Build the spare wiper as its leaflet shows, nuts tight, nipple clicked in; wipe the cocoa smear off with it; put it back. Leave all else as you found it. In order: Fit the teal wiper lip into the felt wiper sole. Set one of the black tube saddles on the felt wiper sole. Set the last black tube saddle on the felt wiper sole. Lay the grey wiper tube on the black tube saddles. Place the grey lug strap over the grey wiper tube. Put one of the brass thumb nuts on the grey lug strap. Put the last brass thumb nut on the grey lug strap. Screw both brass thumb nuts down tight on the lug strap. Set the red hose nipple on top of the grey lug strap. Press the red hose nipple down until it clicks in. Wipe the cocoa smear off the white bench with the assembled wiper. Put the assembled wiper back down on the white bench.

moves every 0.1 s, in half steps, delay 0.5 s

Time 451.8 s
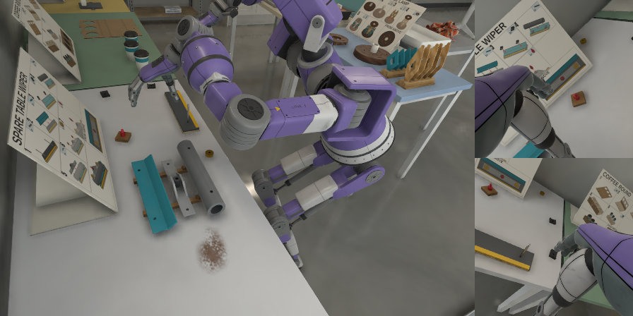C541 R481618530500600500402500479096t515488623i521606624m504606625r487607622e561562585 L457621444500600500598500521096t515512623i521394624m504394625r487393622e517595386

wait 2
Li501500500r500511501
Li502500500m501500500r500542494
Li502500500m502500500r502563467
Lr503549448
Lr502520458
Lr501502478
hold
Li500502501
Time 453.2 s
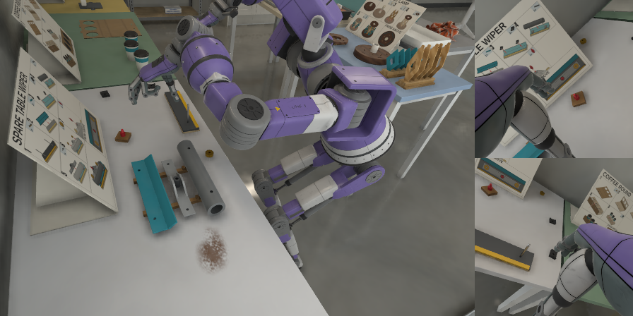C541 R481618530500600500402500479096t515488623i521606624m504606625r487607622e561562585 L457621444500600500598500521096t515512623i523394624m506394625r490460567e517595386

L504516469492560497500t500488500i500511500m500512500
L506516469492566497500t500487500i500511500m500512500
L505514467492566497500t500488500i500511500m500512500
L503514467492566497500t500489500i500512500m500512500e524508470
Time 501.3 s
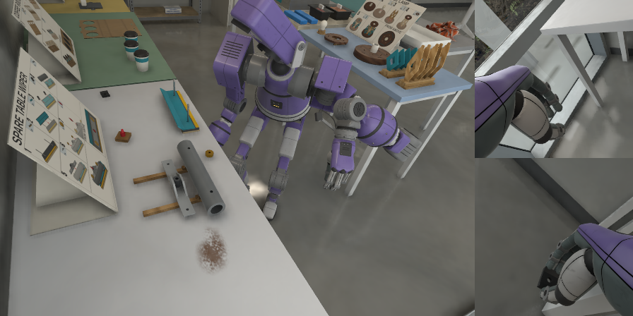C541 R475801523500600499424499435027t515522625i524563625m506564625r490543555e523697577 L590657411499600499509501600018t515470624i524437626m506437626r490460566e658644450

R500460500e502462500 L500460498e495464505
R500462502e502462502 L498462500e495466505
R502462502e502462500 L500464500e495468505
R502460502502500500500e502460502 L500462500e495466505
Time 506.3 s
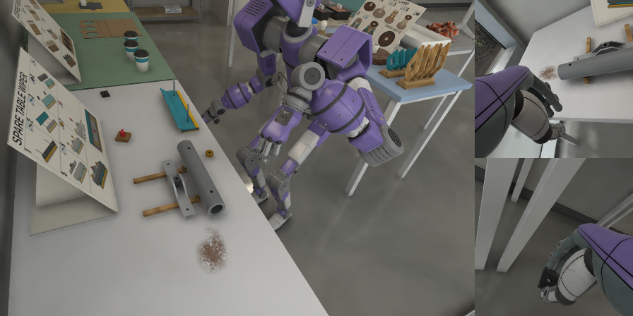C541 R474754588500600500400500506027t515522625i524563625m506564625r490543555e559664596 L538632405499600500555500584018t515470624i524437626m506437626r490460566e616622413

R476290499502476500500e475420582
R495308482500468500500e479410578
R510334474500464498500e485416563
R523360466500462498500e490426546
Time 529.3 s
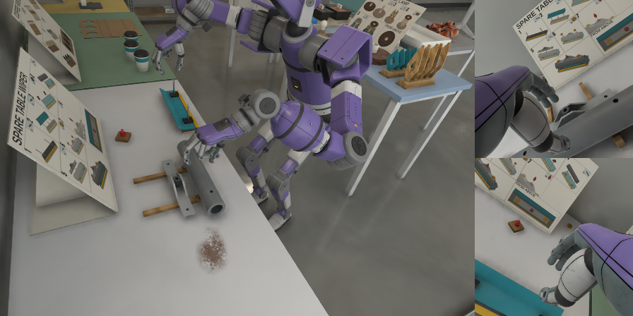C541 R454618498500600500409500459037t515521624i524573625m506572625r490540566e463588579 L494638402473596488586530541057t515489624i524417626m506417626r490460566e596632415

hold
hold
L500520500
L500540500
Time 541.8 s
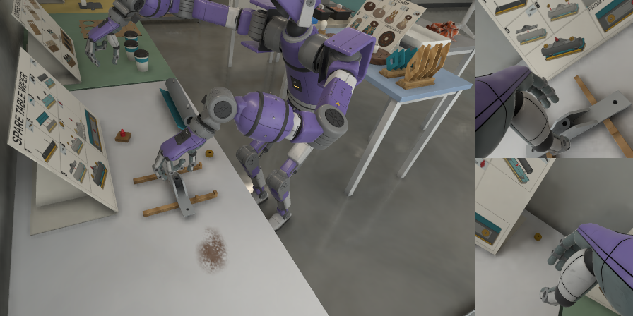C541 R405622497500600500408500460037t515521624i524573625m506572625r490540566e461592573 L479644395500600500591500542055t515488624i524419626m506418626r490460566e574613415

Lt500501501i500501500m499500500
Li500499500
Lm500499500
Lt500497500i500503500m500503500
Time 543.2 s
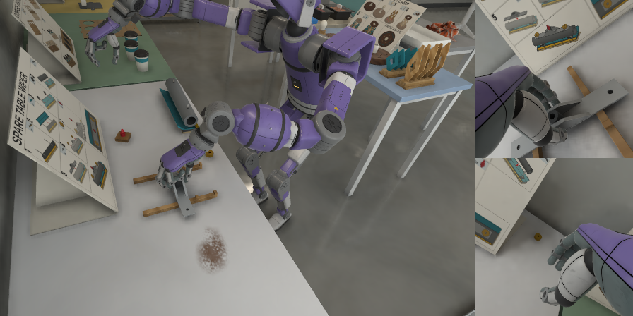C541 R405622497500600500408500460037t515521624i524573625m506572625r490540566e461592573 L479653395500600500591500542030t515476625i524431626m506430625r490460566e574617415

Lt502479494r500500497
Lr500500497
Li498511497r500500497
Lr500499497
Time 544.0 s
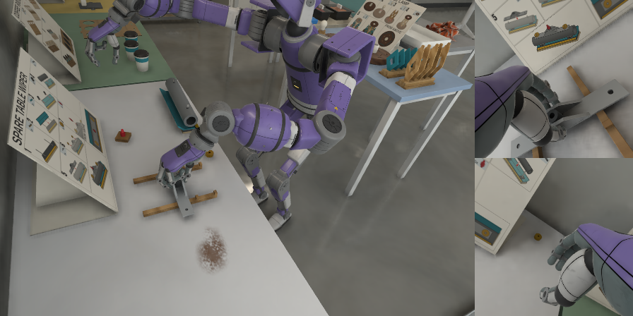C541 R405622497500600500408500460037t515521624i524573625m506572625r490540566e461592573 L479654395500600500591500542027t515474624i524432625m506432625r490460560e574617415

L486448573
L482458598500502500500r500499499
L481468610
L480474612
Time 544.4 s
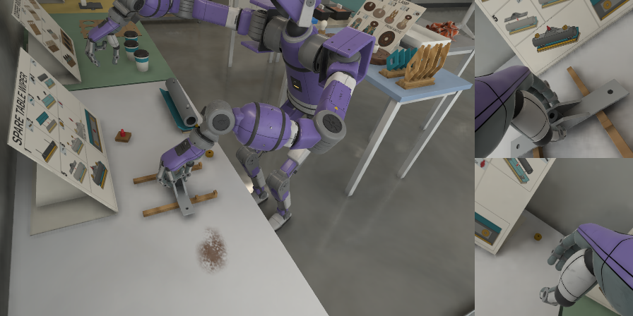C541 R405622497500600500408500460037t515521624i524573625m506572625r490540566e461592573 L479649396500600500591500542027t515474624i524432625m506432625r490459558e574616415

L480474612
L480474614e452484521
L480474614e449480525
L480474612
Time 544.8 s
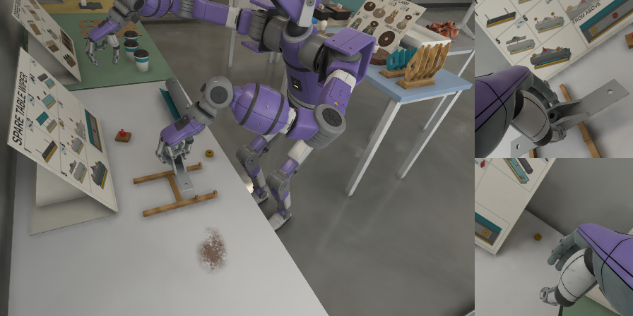C541 R405622497500600500408500460037t515521624i524573625m506572625r490540566e461592573 L476640415500600500591500542027t515474624i524432625m506432625r490457556e570612416

L481474610
L482476612502502500500
L480476612
L480474612500502500500e437474557
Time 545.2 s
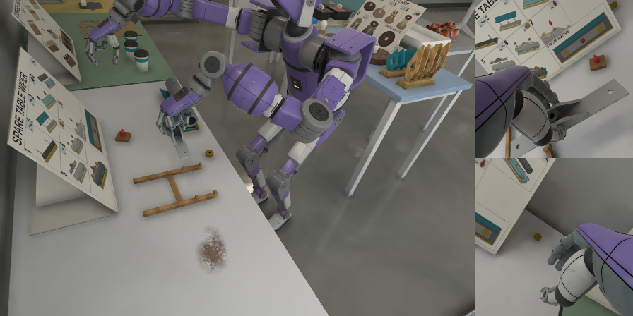C541 R405623497500600500408500460037t515521624i524573625m506572625r490540566e461592573 L472635437500600500591500542027t515474624i524432625m506432625r490457556e560610421

L481476610e443456557
L483488606e451454555
L484504589e464454548
L490522556e482466527
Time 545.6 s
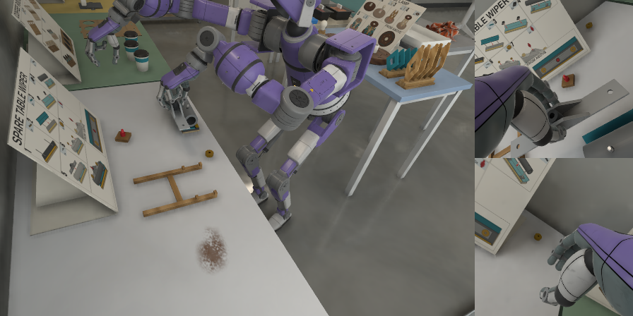C541 R405622497500600500408500460037t515521624i524573625m506572625r490540566e461592573 L468630461500600500591500541027t515474624i524432625m506432625r490457556e547607431

L495534523e499484504
L499526504e502496498
hold
L502500500
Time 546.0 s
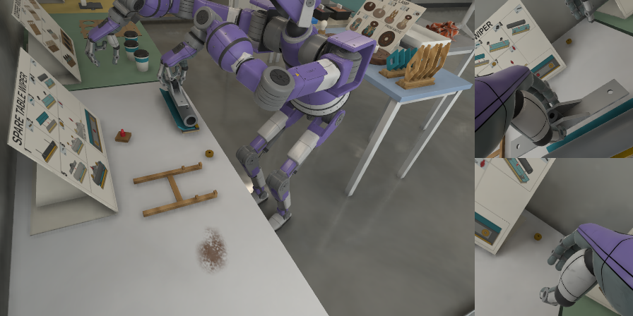C541 R405622497500600500408500460037t515521624i524573625m506572625r490540566e461592573 L464626484500600500591500541027t515474624i524432625m506432625r490457556e537597442

hold
L502500500
L511504505e503490495
L521510509e507482491
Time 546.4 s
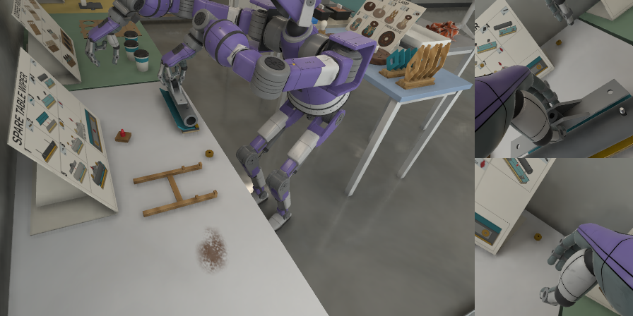C541 R405623497500600500408500460037t515521624i524573625m506572625r490540566e461592573 L463632489500600500591500541027t515474624i524432625m506432625r490457556e536595443

L523512509e507488491
L521510509500500502500e505498493
L513506504
hold
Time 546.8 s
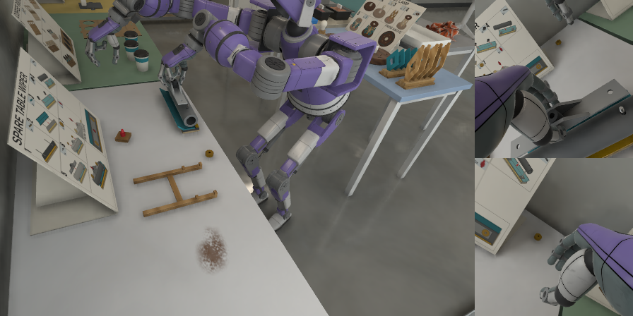C541 R405622497500600500408500460037t515521624i524573625m506572625r490540566e461592573 L464632489500600500591500540027t515474624i524432625m506432625r490457556e537594443

hold
hold
hold
L500504500
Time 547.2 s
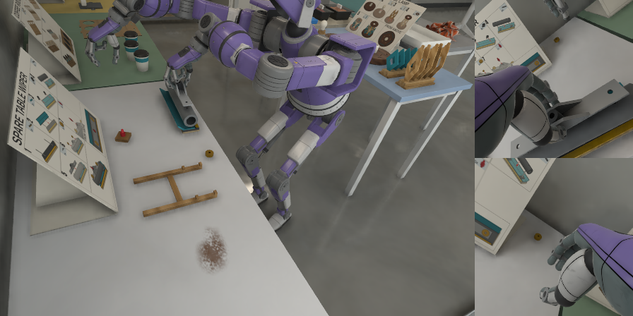C541 R405622497500600500408500460037t515521624i524573625m506572625r490540566e461592573 L468634491498600500591501540027t515474624i524432625m506432625r490457556e538593441

L500508500498498500500
L500512500
L500512500
L500512500
L500512500
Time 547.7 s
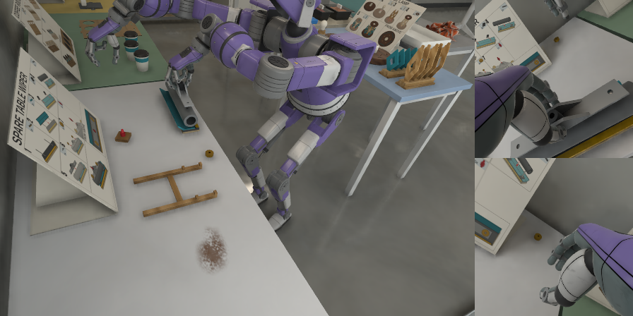C541 R405622497500600500408500460037t515521624i524573625m506572625r490540566e461592573 L468634491499600500591501540027t515474624i524432625m506432625r490457556e538593441

L500512500
L500510500t503479494
hold
hold
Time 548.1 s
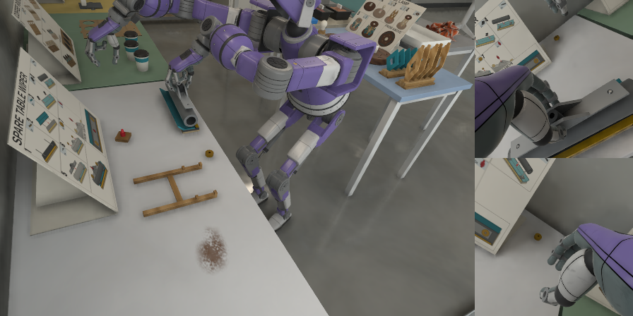C541 R405622497500600500408500460037t515521624i524573625m506572625r490540566e461592573 L468636491499600499591502541027t515474624i524432625m506432625r490457556e538595441

L500504500t502489498i500506499m500505499
Lt499500500i500501500m500501500
Lt500501500i500499500m500499500
Lt500501500i500498500m500498500
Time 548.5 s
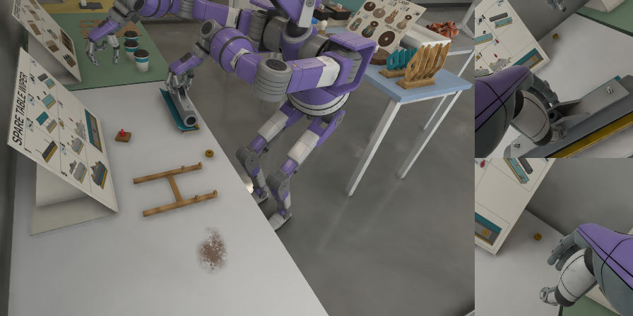C541 R405622497500600500408500460037t515521624i524573625m506572625r490540566e461592573 L468638491498600499591502541027t515474624i524432625m506432625r490457556e538596441

Lt500501500i500498500m500498500
L502496500t500502500i500497500m500497500
L502476498t500505500i500496500m500496500r500501504
L505456491m500497500r500502506
L521450463r500502507e528474468
L538452430r500501505e552472442
L552456410r500500504
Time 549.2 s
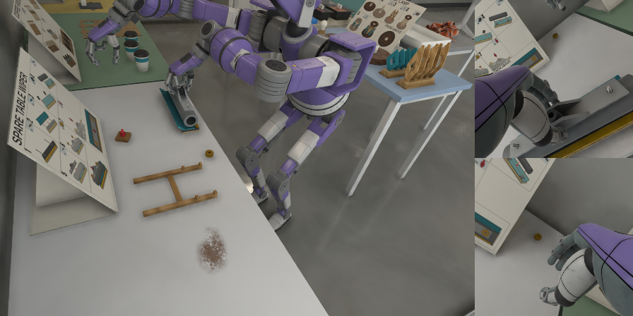C541 R405622497500600500408500460037t515521624i524573625m506572625r490540566e461592573 L469639491499600499591502541032t515476625i524429625m507429625r490457556e538596441

L555464405
L555482403502500498500
L556498399
L557520401e593518444
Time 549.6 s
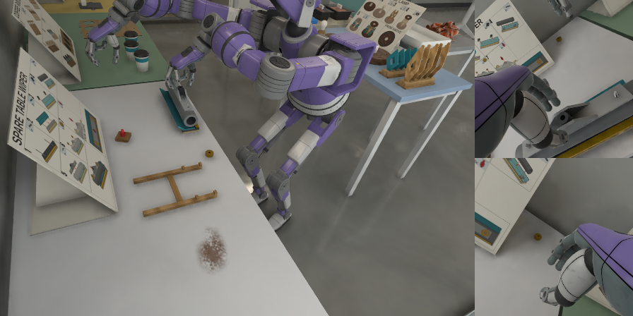C541 R405622497500600500408500460037t515521624i524573625m506572625r490540566e461592573 L472630486498600499591502541040t515481624i524426625m507426625r490460563e543591434

L553542406500498498500e592528452
L550558414e588536463
L547566419e587538471
L544568423500500498500
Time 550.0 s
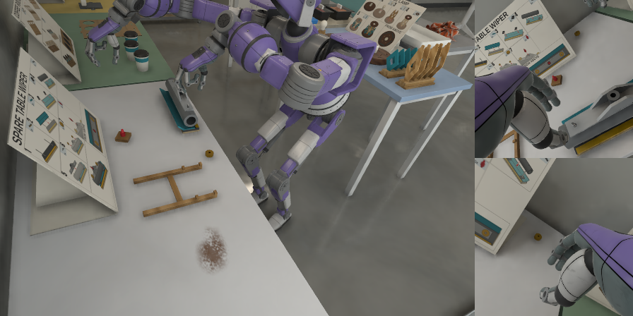C541 R405622497500600500408500460037t515521624i524573625m506572625r490540566e461592573 L483624465498600500591501541040t515481624i524426625m507426625r490459566e561592420

L540568430
L526558454
L513544478
L503524493
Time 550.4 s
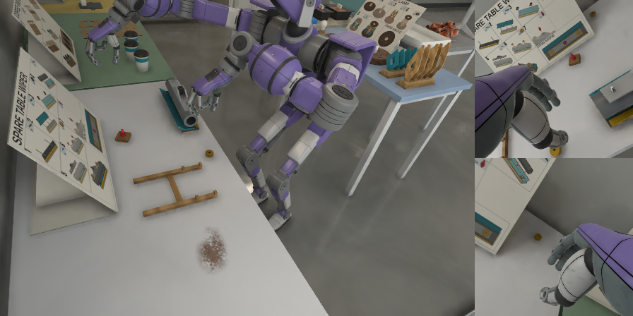C541 R405622497500600500408500460037t515521624i524573625m506572625r490540566e461592573 L495634445499600500591501542040t515481624i524426625m507426625r490459566e581599411

hold
L500500500
hold
L498502500
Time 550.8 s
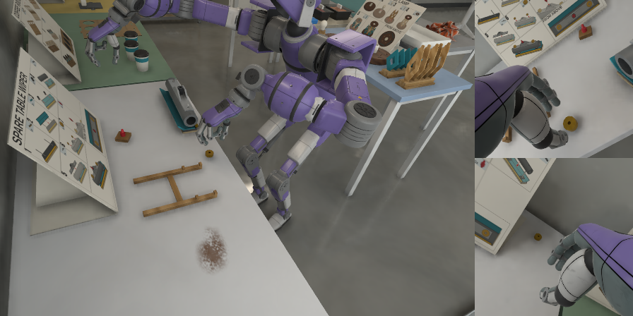C541 R405622497500600500408500460037t515521624i524573625m506572625r490540566e461592573 L502647433500600500591500542040t515481624i524426625m507426625r490459566e592605409

L492512503
L486524504
L486532504
L490534503
L496532503e494512503
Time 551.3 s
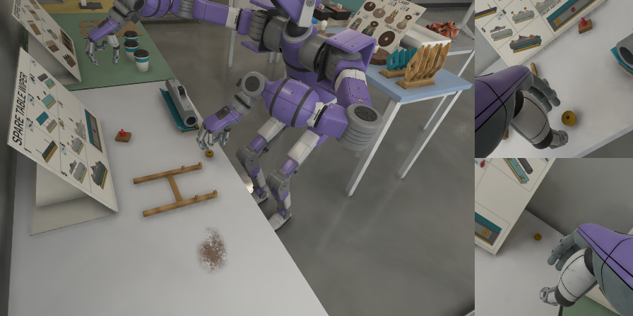C541 R405622497500600500408500460037t515521624i524573625m506572625r490540566e461592573 L502649432500600500591500542040t515481624i524426625m507426625r490459566e592606409

L500526500e502504500
L500514500
hold
hold
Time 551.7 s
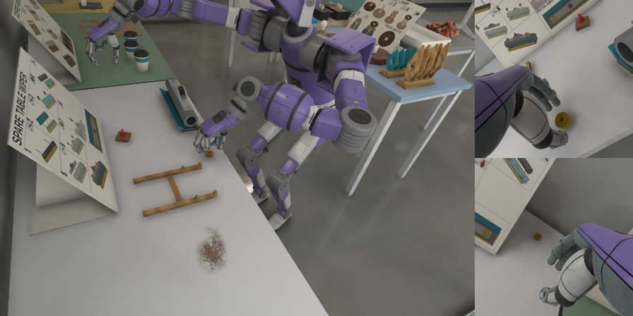C541 R405622497500600500408500460037t515521624i524573625m506572625r490540566e461592573 L499655433500600500591500542040t515481624i524426625m507426625r490459566e590610410

Lt500497500i500503500m500502500
Lt500495500i500505500m500505500
Li500505500
Lt500494500i500505500m500505500
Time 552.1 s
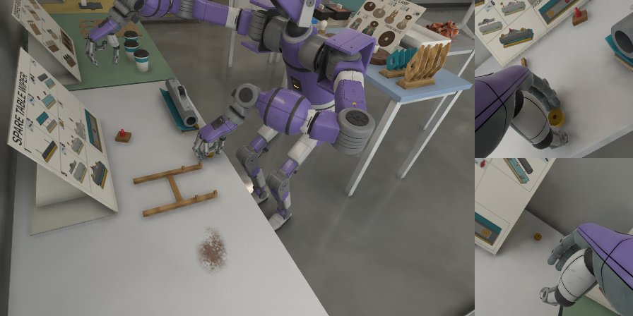C541 R405622497500600500408500460037t515521624i524573625m506572625r490540566e461592573 L499659433500600500591500542041t515481624i524426625m507426625r490459566e590610410

Lt500494500i500505500m500505500
Li500506500m500505500
Lt500494500i500506500m500505500
Lt500493500i500506500m500505500
Lt500493499i500506499m500505500
Lt501496499i499502499m500501500
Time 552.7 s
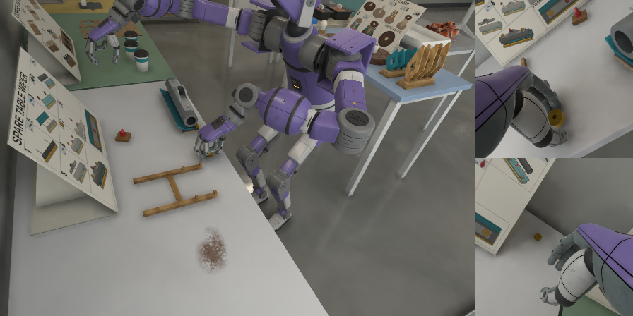C541 R405622497500600500408500460037t515521624i524573625m506572625r490540566e461592573 L499659433500600500591500542031t515477625i524432626m507432625r490459566e590610410

Lt501491498i499503499m500502499
Lt502485496i498506498m499504498r500500497
Lt502481495i499508498m499506497
Lt502483495r500500497
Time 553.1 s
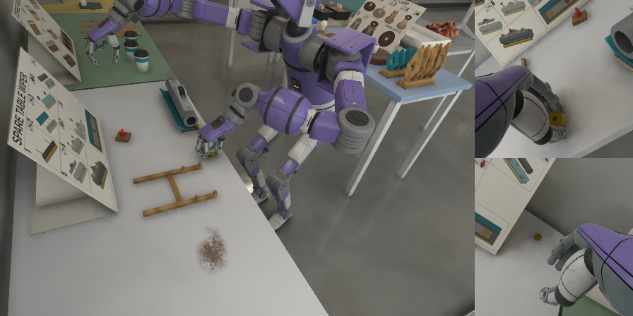C541 R405622497500600500408500460037t515521624i524573625m506572625r490540566e461592573 L499658433500600500591500542022t514474625i524438626m507438625r490459566e590610410

Li499509497r500500497
Lt501484496i498509497m500506498
Lr500500497
R502500500500498500500t500498500i500502500m500502500 L500498500
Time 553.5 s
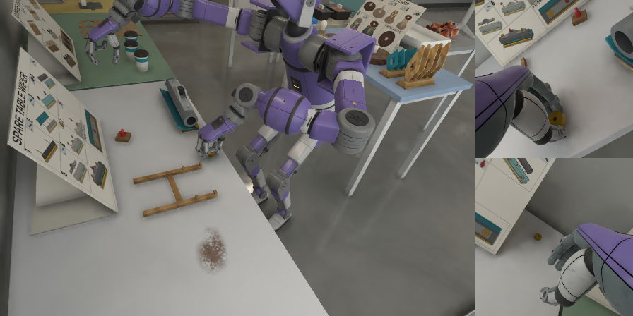C541 R405622497500600500408500460037t515521624i524573625m506572625r490540566e461592573 L499659433500600500591500542020t515473625i524439626m506438625r490459564e590610410

R509502495500490500500 L500476500r500499497
R518506487500482500500 L500448500t502486497i499508498m500505498
R530508484500474500500 L500426500t502488497i499507498m500504498r500499498
R537510479500466500500 L500416500r500499498
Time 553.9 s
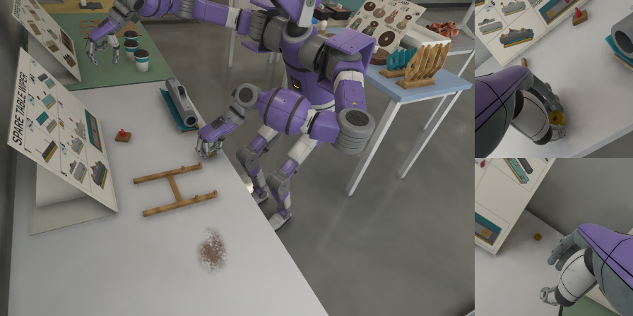C541 R405622497500600500408500460037t515521624i524573625m506572625r490540566e461592573 L499659433500600500591500542019t515472624i524439626m506439625r490459560e590610410

R541512476500462500500e501502510 L500422500t501488497r500499499
R541512476500462500500 L500440500
R539510478500464500500 L500468500
R539510478498464498500
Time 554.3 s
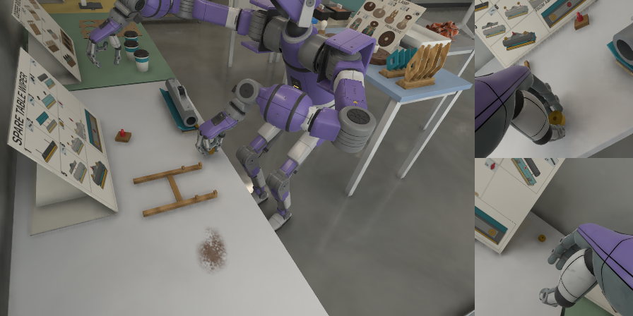C541 R408623495500600500413500452040t515519624i524575625m506574625r490540566e461593574 L499651433500600500591500542019t514472625i524439626m506438625r490458557e590606409

R541512476500462498500 L500498500
R539512476500464500500
R532510481500472500500
R523508489500480498500
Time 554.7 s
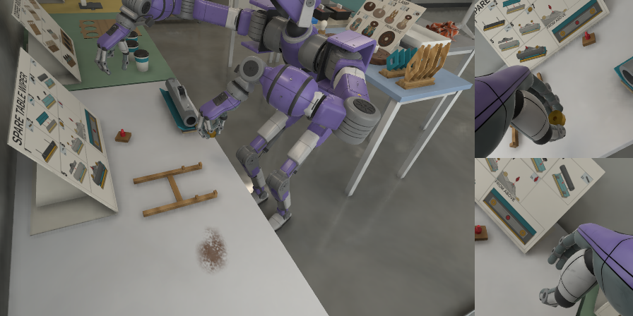C541 R418626490499600500431500427040t515519624i524575625m506574625r490540566e461594576 L499636433500600500591500542019t514472625i524439626m506438625r490457556e589600409

R511502494500490498500
hold
hold
hold
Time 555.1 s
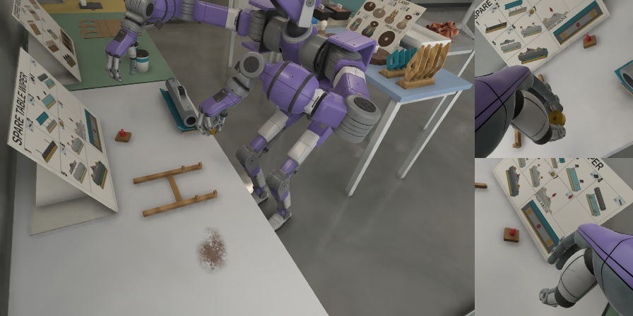C541 R425628485500600500450500413040t515519624i524575625m506574625r490540566e461596575 L499636433500600500591500542019t514472625i524439626m506438625r490457556e589600409

B503500497
B514502488
B528503476
R495504495500500500500 B542504465
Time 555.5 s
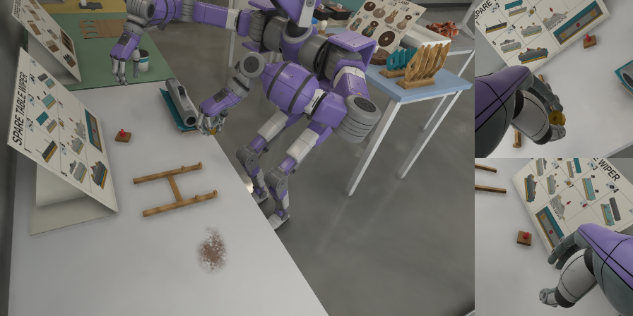C541 R428629484500600500456500410040t515519624i524575625m506574625r490540566e461596575 L499636433500600500591500542019t514472625i524439626m506438625r490457556e589600409

B552504457
R498502500 B559505451
B558505451
B556504452
B549503458
